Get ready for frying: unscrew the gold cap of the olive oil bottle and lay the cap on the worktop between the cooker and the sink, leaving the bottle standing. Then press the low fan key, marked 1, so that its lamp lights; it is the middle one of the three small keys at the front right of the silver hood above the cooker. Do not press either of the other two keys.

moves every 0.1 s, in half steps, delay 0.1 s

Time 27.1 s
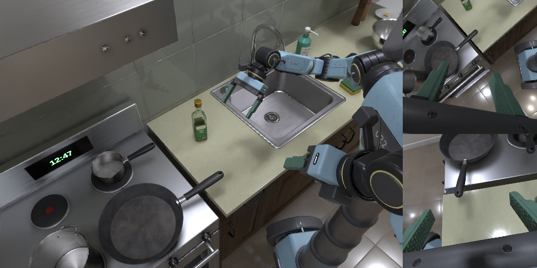C551 R522702443445565448434504575110e620694487 L542621326474580555586544476060e587620242

R486586554499518506500 L497554544480528514500
R485582555497518507500 L497554544482530513500
R484580553497518507500 L498554546482530513500
R481580550499520508500 L498556546481530511500
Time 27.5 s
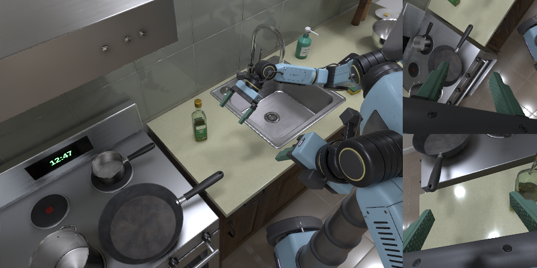C551 R519721455436562455445503583110e628701480 L541634336477584548573548452060e579622248

R480576548500522510500 L498556543482532510500e469504532
R479572547498522511500 L498556543482532510500e468506535
R477568543496522512500 L501554543482532510500
R474564540496522512500 L501552543484532509500
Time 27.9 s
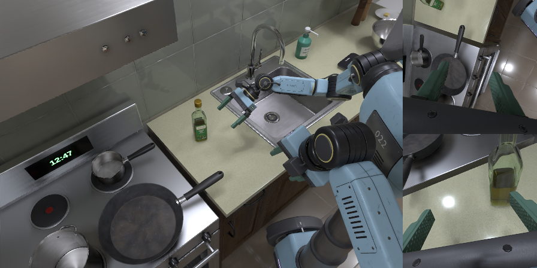C551 R514738466425556465458500591110e629707472 L541646346480589541555545430060e571624255

R475560537498522511500 L500550542486530508500
R479546529497518510500 L500542534487526506500
R483534521497514507500 L500532524491520504500
R489518512499508506500 L502516513495510503500
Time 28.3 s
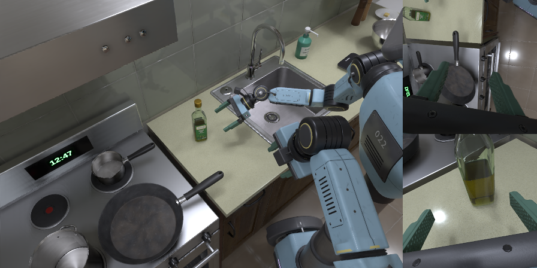C551 R509751474416549476472500596110e626712465 L541657355484592535534539414060e564626264

L501506504
L500500500500500500500
hold
R498500501502500499484
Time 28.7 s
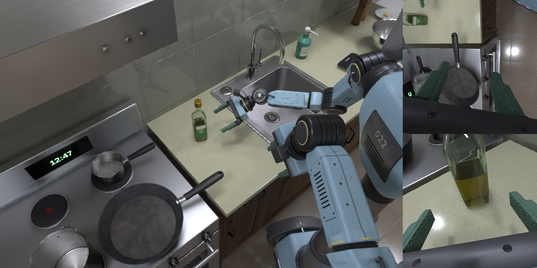C551 R508753476414546479476500597110e624714463 L541659357484593534530537412060e563627266

R484502501e480502497
R463506504500498500500e458502495
R442520497
R424532490499496498500
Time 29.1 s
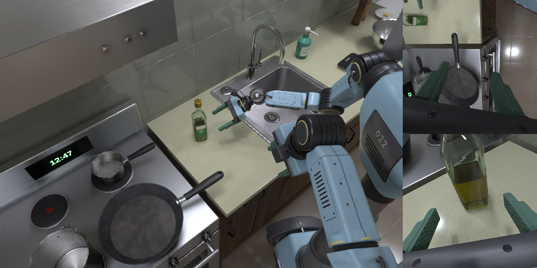C551 R504754476414547478475500597094e620714462 L541659357484593534530537412060e563627266

R425532484
R440524484500498500500
R452518484
R462512488
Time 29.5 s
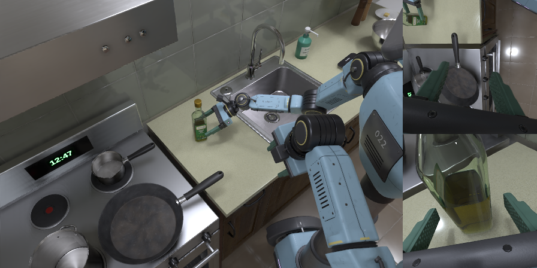C551 R488760473415547476473500596094e602713460 L541660357484593534530537412060e563627266

R477506494
hold
R500500500
hold
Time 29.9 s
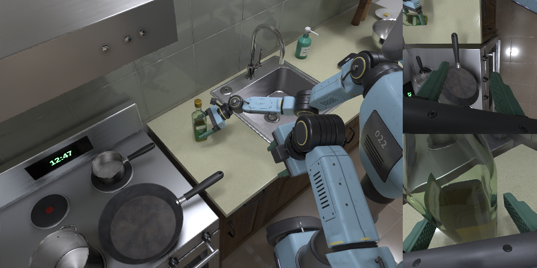C551 R483762471415547476473500596094e595712458 L541659357484593534530537412060e563627266

hold
hold
R500500500500500500460
R500500500500500500460
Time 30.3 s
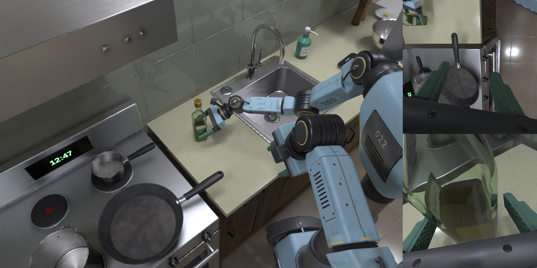C551 R483762471415547476473500596092e595712458 L541659357484593534530537412060e563627266

R500500500500500500460
R500500500500500500460
R500500500500500500490
R500500500500500500490
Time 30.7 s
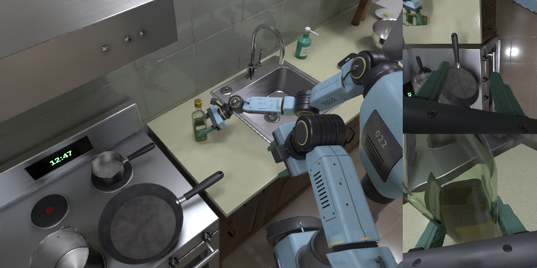C551 R483762471415547476473500596061e595712458 L541659357484593534530537412060e563627266

R500500500500500500490
hold
hold
hold
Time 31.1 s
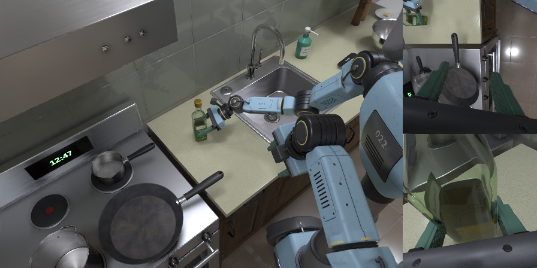C551 R483762471415547476473500596061e595712458 L541659357484593534530537412060e563627266

hold
hold
R500498500 L500504503498502501500
R502492499 L501512509497508502500
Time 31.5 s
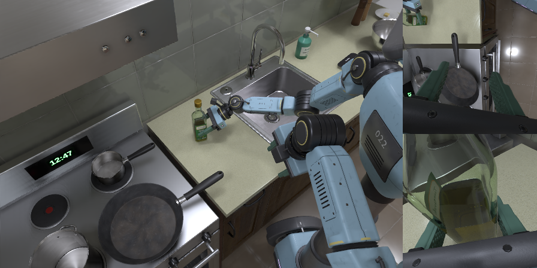C551 R483762471415547476473500596061e595712458 L541659357484593534530537412060e563627266

R504484495 L503522518494514502500
R510474486 L502532528491522504500
R519472475500494500500e534510500 L502540535486528505500
R530472459498486501500e539510500 L503546539486532505500
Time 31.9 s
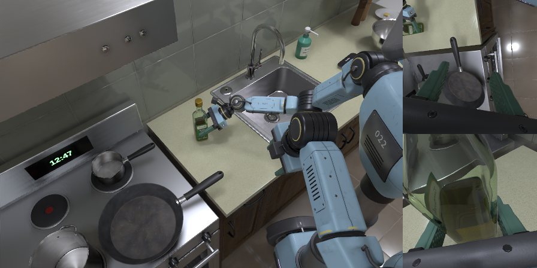C551 R485759469415548476473500596061e599713459 L541665361486594530517532407060e561628271

R540474445500480503500 L503548539486532505500
R549480431501476502500 L503546539486532505500
R556486419500472500500 L505544538486534505500
R561490413498470501500 L505542538487534502500
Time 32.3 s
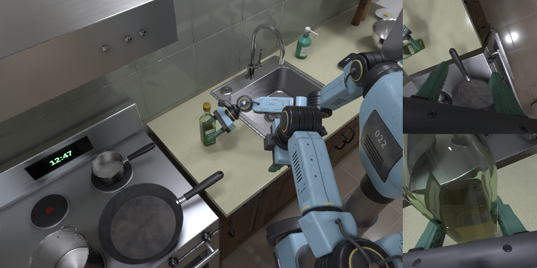C551 R494754456420547463458499591061e609715459 L542675370489597523492522403060e556631282

R564492411498470501500 L504540537487532502500
R568496408498470501500 L505536535490530502500
R568498409500470500500e540504491 L506532533491530501500
R568498409499470498500e536504489 L505530531490530500500
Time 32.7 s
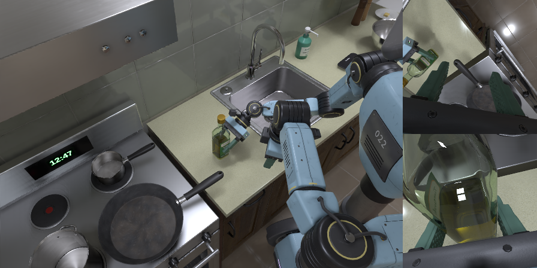C551 R509753437430547446439500579061e619715460 L543684378493598516468513406060e553634293

R568500409498470501500 L505530531490528500500
R567502411498472501500 L505528531490528500500
R569504410500472500500 L505528531490528500500
R569504410500474500500 L505526531492528499500
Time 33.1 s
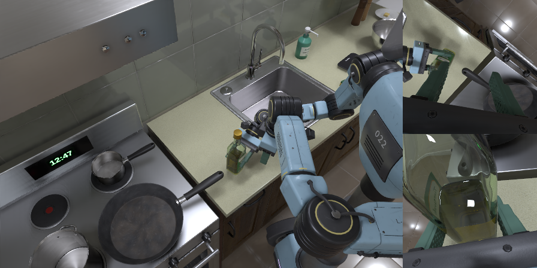C551 R523754417444547432423500564061e628716458 L544691385496600509448506415060e551636304

R566504412497476500500e527504483 L505524531492530499500
R565504415497478500500e527504479 L505524531492530499500
R559504424500482500500e523502481 L505522528492528499500
R544502445500486500500 L503516522493522497500
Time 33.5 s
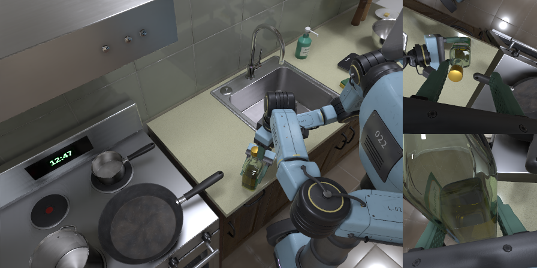C551 R538755398456547423413500550061e634716454 L545696392499600503430501428060e552639314

R531502464500492500500 L503510515496516498500
R513500484
L501500502500502500500
hold
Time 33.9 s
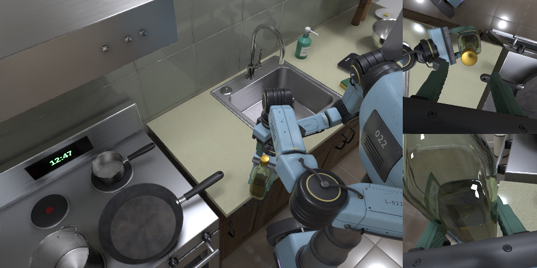C551 R543756391460547422411500545061e637716452 L545698395500600500424500435060e553640320

R500498500 L500500500
L500508500500500500490
R500498500498498501500 L500530500
L503548500
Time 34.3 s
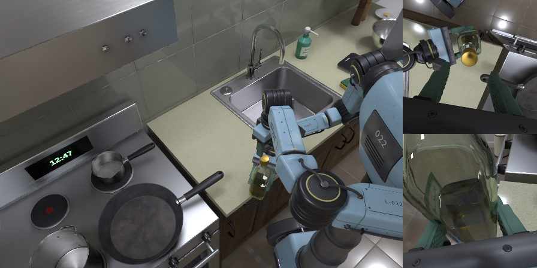C551 R543756391460547421411500545061e637716452 L545699395500600500424500436050e553640320

L503558500
L504558502
L504548499
L503532500
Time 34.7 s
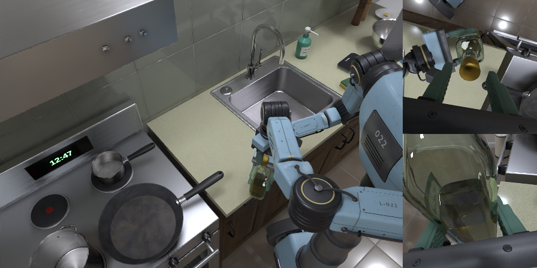C551 R543756391461547421410500545061e636716453 L546712395500600500424500436050e553646321

hold
L500502500
hold
L500500500
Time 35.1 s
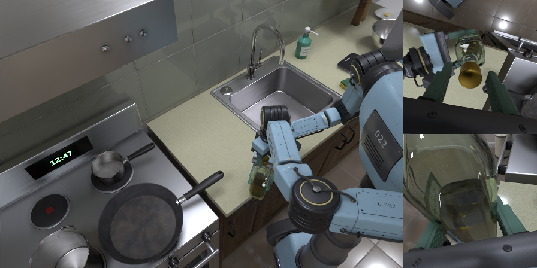C551 R543756391461547421410500545061e636716453 L546715395500600500424500436050e553649321

L500500500500500500460
L500500500500500500460
L500500500500500500460
L500500500500500500466
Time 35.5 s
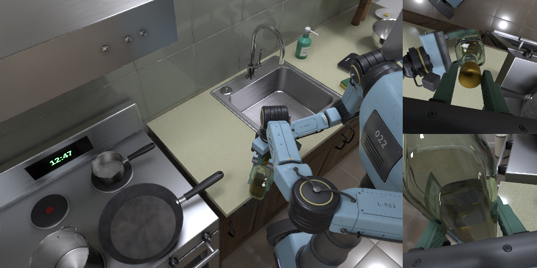C551 R543756391460547421410500545061e636716453 L546715395500600500424500435032e553649321

hold
hold
hold
hold
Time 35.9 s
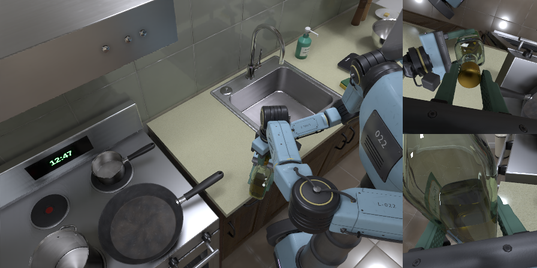C551 R543756391460547421410500545061e636716452 L546715395500600500424500435032e553649321

L503500500500494500500
L502500499500480500500
L500500500500458500500
L500500500500428500500
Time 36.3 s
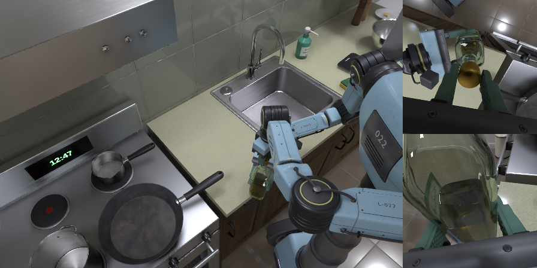C551 R543756391461547421410500544061e636716452 L546715395500600500431500428032e553649321

L500500500500408500500
R500498500500502500500 L500500500500400500500
L500498500500400500500
L502498499500400500500
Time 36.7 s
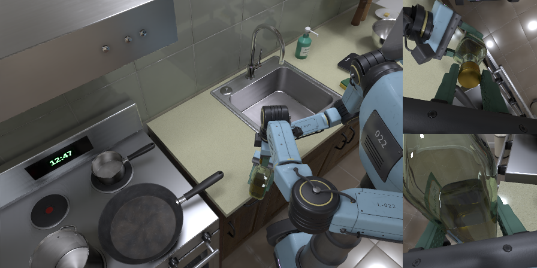C551 R543756391460547421411500545061e636716452 L546715395500600500492500400032e553649321

R501498502 L502500499500400500500
L500500500500400500500
L500500500500400500500
L500500497500400500500
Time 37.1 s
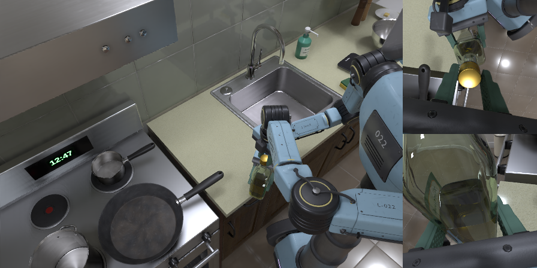C551 R543756391460547421411499545061e637716452 L546714395500600500563500422032e553650321

L500500497500400500500
L500498497499400498500
L502498499499400498500
L502500499500400500500
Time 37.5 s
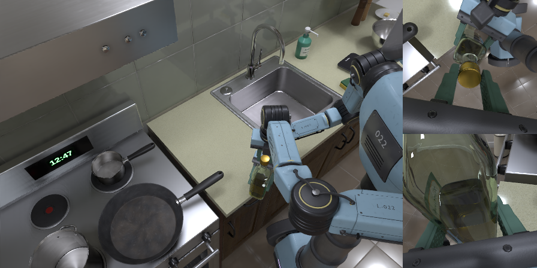C551 R543756391460547422411499545061e637716452 L546714395500600500599500487032e553651321

L502500499500400500500
L502500499500398500500
L502498499499398498500
L502498499499400498500
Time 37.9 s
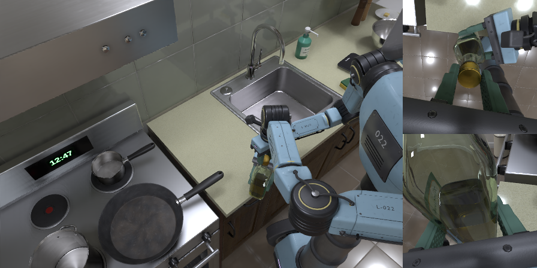C551 R543756391460547422411498545061e637716452 L546714395499600500581501559032e553651320

L502500499500402500500
L502500499500400500500
L502500499499400498500
L502500499499400498500
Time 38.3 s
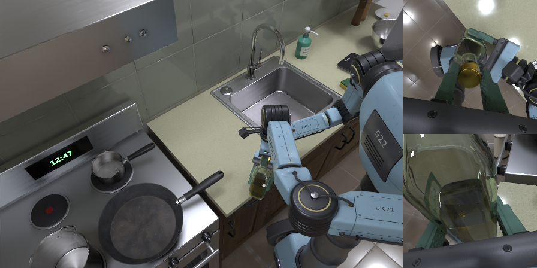C551 R543756391460547421411499545061e637716452 L545714395499600500518500598032e553653320

L503500500500400500500
L504500499500400500500
L502498499500400500500
L502498499500400497500
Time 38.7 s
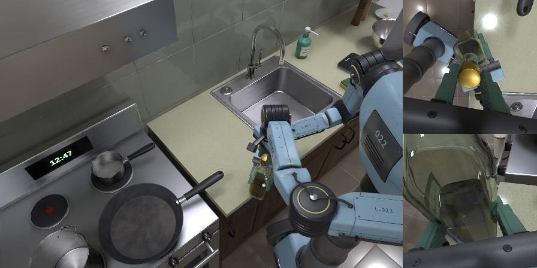C551 R543756391459546421411499545061e637716452 L546714395499600500446500584032e553654320

L503498500500406497500
L503498500500422500500
L503496500500444500500
L500498500500472500500
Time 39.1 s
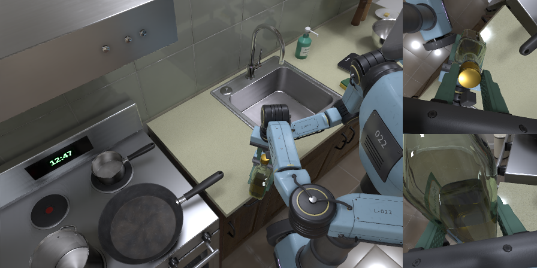C551 R543756391460546421411499545061e637716452 L546713395500600500406500535032e554656320

L500500500
hold
L500500500500500500500
L502500499500500500521
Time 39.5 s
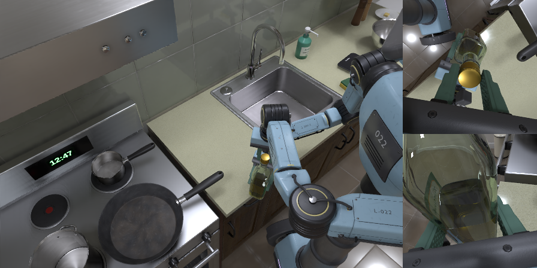C551 R543756391460547421411499545061e637716452 L546713395500600500404500528032e554656320

L502502499
L500504500
hold
hold
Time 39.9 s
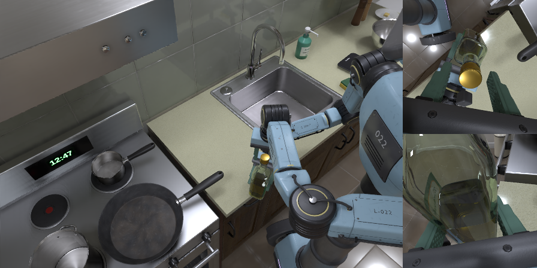C551 R543756391460547421411500545061e637716452 L546714395500600500404500528053e554656320

hold
L500490500
L500470500
L498444497
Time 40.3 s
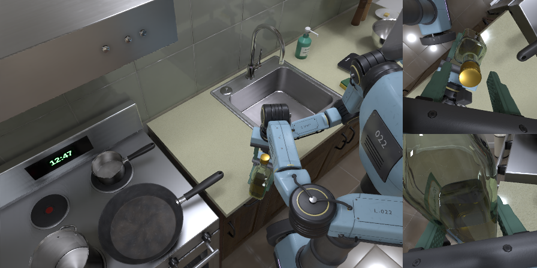C551 R543756391460547421411500545061e637716452 L546712395500600500404500528053e554656320

L495420493
R500498503 L490406490
R492498510 L485400486501502502500
R480496527500504500500 L479402483505504504500
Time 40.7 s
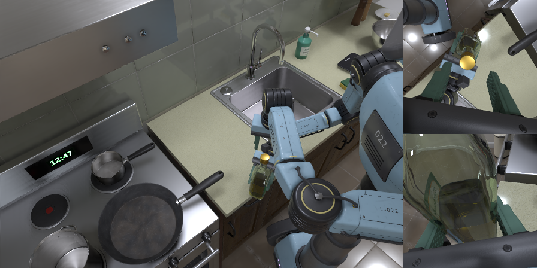C551 R543756391460547421411500545061e636716452 L544694393500600500404500528053e553647319

R459492553500512500500 L475410481510508508500
R442490575500518500500 L472420481512510511500
R435492585500522500500e475500513 L474434484512510514500
R433492586500524500500e474502508 L478446486511508512500
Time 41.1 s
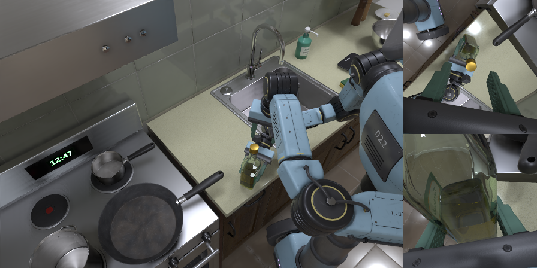C551 R533755404453547425416500554061e633716456 L539675389493599508406491533053e552637313

R434494588500526500500e472500510 L478454486510508510500
R433494589501526502500e470498509 L478458486510508510500
R434494590501526502500e467498509 L479460488509508513500
R434494590500528500500 L479462488509508513500
